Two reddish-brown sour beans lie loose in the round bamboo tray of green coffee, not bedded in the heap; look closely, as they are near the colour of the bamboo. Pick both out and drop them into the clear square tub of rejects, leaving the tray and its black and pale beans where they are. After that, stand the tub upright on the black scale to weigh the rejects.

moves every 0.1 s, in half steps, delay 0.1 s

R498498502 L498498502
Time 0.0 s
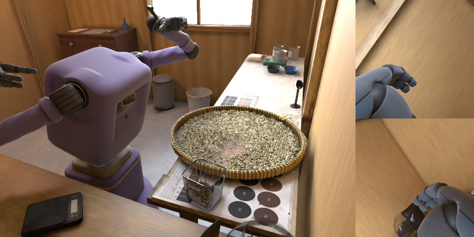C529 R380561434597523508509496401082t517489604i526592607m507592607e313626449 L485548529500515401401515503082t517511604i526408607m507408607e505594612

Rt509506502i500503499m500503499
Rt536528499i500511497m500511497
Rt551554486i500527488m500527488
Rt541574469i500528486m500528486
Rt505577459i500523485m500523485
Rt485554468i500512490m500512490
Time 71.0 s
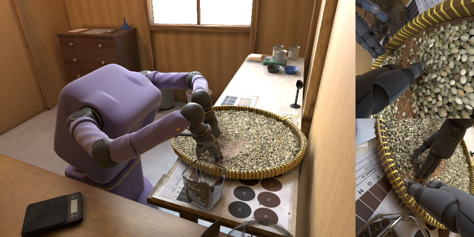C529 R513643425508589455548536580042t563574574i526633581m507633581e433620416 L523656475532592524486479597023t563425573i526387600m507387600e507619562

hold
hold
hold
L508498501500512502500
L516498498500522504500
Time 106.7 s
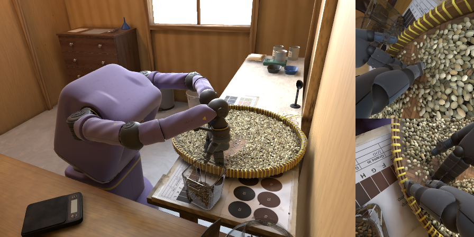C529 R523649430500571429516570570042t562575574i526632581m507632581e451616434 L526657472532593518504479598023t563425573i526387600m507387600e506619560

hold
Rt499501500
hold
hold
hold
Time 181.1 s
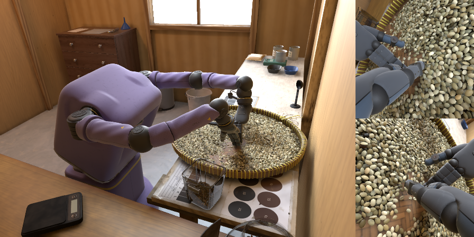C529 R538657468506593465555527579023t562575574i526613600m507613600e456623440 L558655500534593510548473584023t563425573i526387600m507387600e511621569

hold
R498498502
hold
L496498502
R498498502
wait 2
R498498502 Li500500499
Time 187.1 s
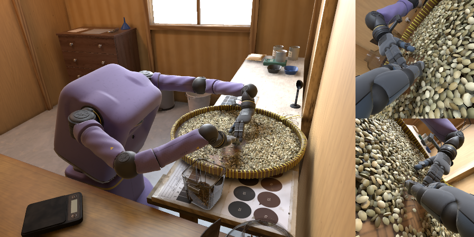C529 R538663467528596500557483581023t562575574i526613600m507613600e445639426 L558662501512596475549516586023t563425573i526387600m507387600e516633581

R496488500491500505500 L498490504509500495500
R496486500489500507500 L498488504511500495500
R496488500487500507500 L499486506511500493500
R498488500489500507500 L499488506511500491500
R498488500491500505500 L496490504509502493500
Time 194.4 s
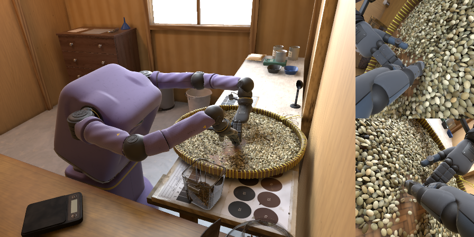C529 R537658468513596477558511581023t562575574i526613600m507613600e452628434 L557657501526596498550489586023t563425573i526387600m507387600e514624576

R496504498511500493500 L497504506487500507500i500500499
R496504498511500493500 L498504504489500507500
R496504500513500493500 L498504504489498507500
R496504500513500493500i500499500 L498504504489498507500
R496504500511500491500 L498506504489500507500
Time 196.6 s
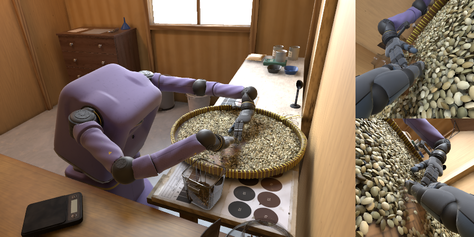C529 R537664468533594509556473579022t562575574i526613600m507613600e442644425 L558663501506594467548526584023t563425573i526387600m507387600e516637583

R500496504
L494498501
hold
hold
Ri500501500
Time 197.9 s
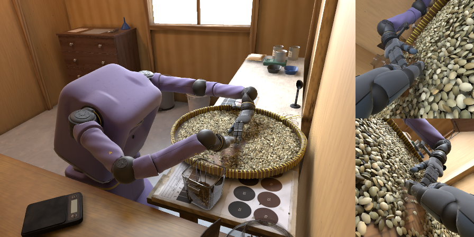C529 R538664468533594509556473579022t562575574i526613600m507613600e443644425 L557663500506594467549526583022t563425573i526387601m507387601e516637583

hold
R498496500496500502500i500501499 L498494502i500498498
R496492498492500503500 L500490504504498496500
R496488496487500507500e513474507 L499484506513498493500
R497482494483500510500 L503480506517500490500i500498498
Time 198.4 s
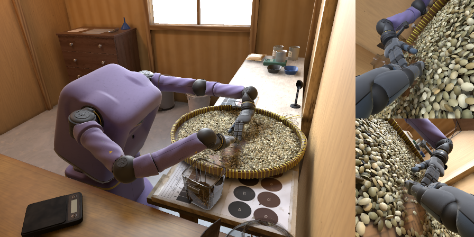C529 R538664468532595506556476579023t562575574i526614600m507614600e443643425 L557662500507595468549524584022t563425573i526387600m507387600e516636583

R497478492481500512500 L505478507519500486500i500499500
R497478492479500514500 L503478508521500486500i500500501
R496480496481500512500 L501480506519500488500i500501500
R496486498487500509500 L502486504513500491500
R498490498491500505500 L500490504509500495500
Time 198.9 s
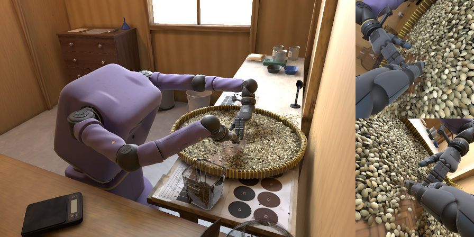C529 R537659466521597489557497582023t562575574i526614600m507614600e448633428 L560658502519597486550503587023t563425573i526386600m507386600e515628578

hold
hold
hold
R498498498502498498500 L492498503500498500500
R498498496502494498500 L487500505498494502500e504502516
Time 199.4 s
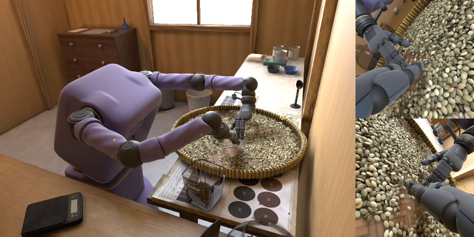C529 R537658465518597486557501582023t562575574i526614600m507614600e449631429 L560657502521597489550499587022t563425573i526387600m507387600e514626576

R499500494504488498500 L481500506498488502500
R499500492508484497500 L475498508496486504500
R499502488510482497500 L471502509495482506500
R501504488510480497500 L469502511496480504500
R503502490510478497500 L467502509494480503500
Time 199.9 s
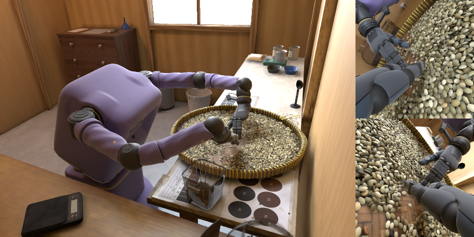C529 R537659463521598494547495588023t562575574i526614600m507614600e449634430 L555657504519598489539502592022t563425573i526387600m507387600e517628587

R501502488510478497500 L467502509493480505500
R501504490508480499500 L471502507495480506500
R501502492508482499500 L473500506496484504500
R501500494506488499500 L480498504496488502500
R498500498504492498500 L486498503498492502500
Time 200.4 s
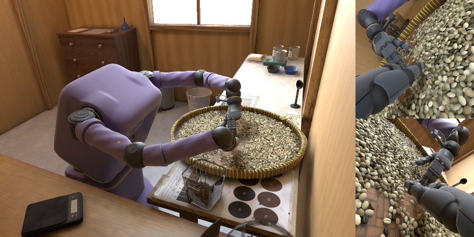C529 R538661460523597508528485595023t562575574i526614600m507614600e453635434 L548659505518598488522508597022t563425573i526387600m507387600e518629599

hold
hold
hold
hold
R496496500
R496496498
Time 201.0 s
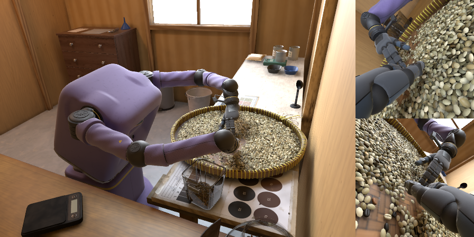C529 R539661460523597511525483595023t562575574i526614600m507614600e454635436 L546659506517598488518509598022t563425573i526387600m507387600e518630601

L500498500
hold
hold
hold
L498500502
L498502500
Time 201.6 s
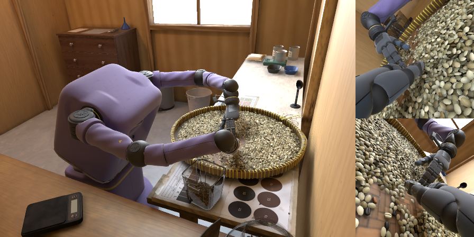C529 R539661460523597511525484595023t562575574i526614600m507614600e454635436 L546659506517598488518509598022t563425573i526387600m507387600e518630601

L498504500
L498506498
L496504500
L496500500
L498500500
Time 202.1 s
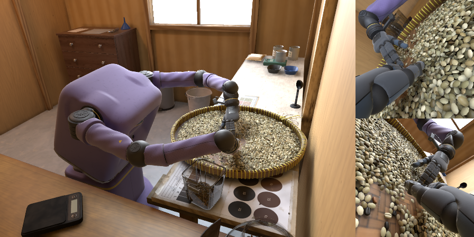C529 R539661460523597511525484595023t562575574i526614600m507614600e454635436 L546661505518598488518509598023t563425573i526387600m507387600e518631601

L498500498
hold
L496500498
L496500496
L496500496
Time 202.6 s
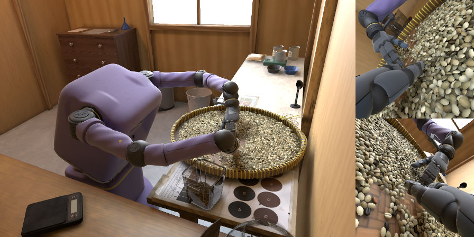C529 R539661460523597511525484595023t562575574i526614600m507614600e454635436 L546661504517598488518509598023t563425573i526387600m507387600e518631600

L496498496
L496498496
L496498496i500500501
L498498498
L500492502504500498500
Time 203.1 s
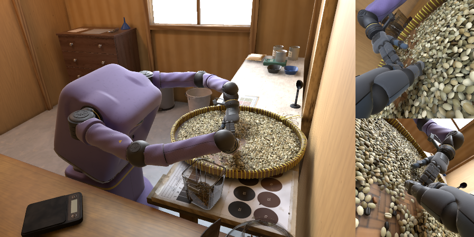C529 R539661460523597511525484595023t562575574i526614600m507614600e454635436 L546661503517598488518509598023t563425573i526386600m507386600e518631599

L499484506506500497500
L499480508508500497500
L499482508508500497500
L498488504
L498494502502500500500
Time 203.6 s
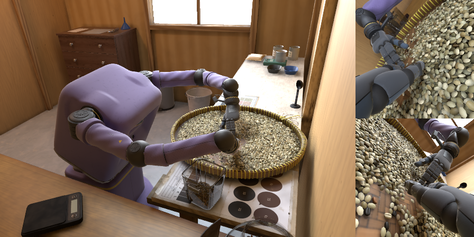C529 R539661460523597511525484595023t562575574i526614600m507614600e454635436 L546658505520598494518503598023t563425573i526387600m507387600e518628598

hold
L498496500
hold
L498500504498500500500
L499504508496500500500e499504506
L499506510496500502500
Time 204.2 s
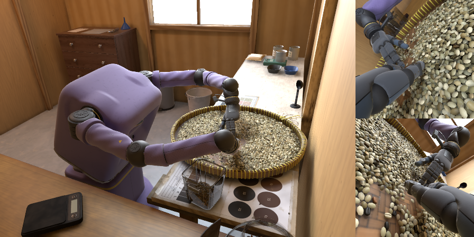C529 R539661460523597511525484595023t562575574i526614600m507614600e454635436 L546658505519598494518503598023t563425573i526387600m507387600e518628598

L499506508496500502500
L500506504
L498504502
L496502500
L496502500
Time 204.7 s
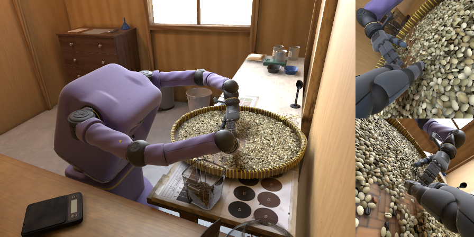C529 R539661460523597511525484595023t562575574i526614600m507614600e454635436 L547660506519598491518506598023t563425573i526387600m507387600e517629600

L496500498
hold
L496500498i500500499
L496500498
L496498496
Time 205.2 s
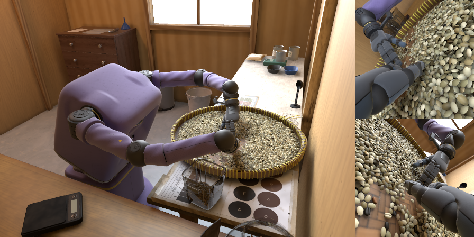C529 R539661460523597511525484595023t562575574i526614600m507614600e454635436 L546661505518598491518506598023t563425573i526386600m507386600e517629600

L496498496
L497498494
L499498494
L498498496
L496496498
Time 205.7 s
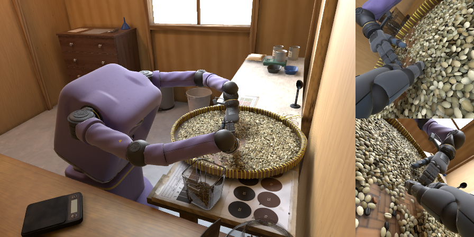C529 R539661460523597511525484595023t562575574i526614600m507614600e454635436 L546661504518598491518506598023t563425573i526386599m507386599e517629598

L498490500508500499500
L500484504514500495500
L499482506514500495500
L499482508512500497500
L499486508510500497500
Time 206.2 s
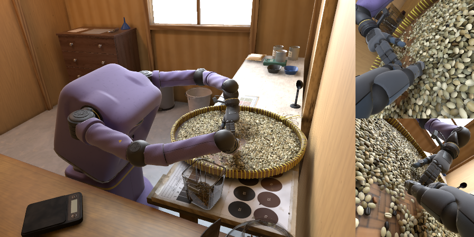C529 R539661460523597511525484595023t562575574i526614600m507614600e454635436 L546659504521598499518497598023t563425573i526386599m507386599e517626595

L499488506506500499500
hold
hold
hold
hold
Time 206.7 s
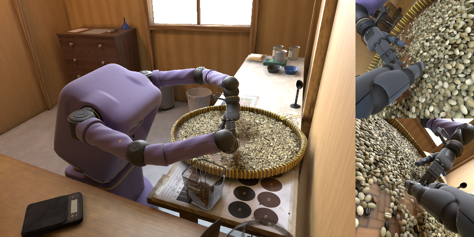C529 R539661460523597511525484595023t562575574i526614600m507614600e454635436 L547657505521598504519492598023t563425573i526386599m507386599e517624594

hold
hold
R497498506
R497500512502500500500
R498504518
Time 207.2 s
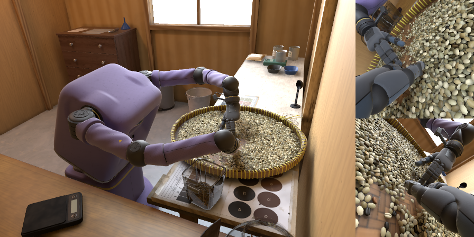C529 R539661460523597511525484595023t562575574i526614600m507614600e454635436 L547657505521598504519492598023t563425573i526386599m507386599e517624594

R498506520504500498500
R498506518
R497506512502500500500
R497504510
R498504504
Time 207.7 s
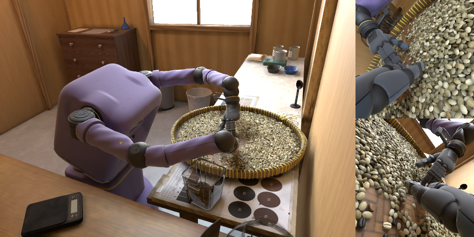C529 R539663464523596513525481595023t562575574i526614600m507614600e454637436 L547657505521598504519492598023t563425573i526386599m507386599e517624594

R496504502
R494504501
R494504501
R492502501
R490502501
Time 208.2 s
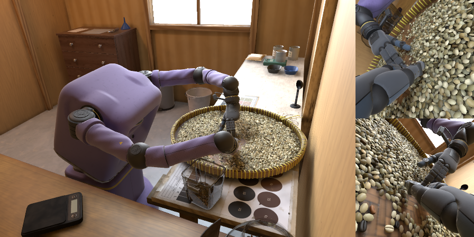C529 R539664465524596513525481595023t562575574i526614600m507614600e454638436 L547657506521598504518492598023t563425573i526386599m507386599e517624594

R488502499
R488502499
R490502499
R492502497
R492502497
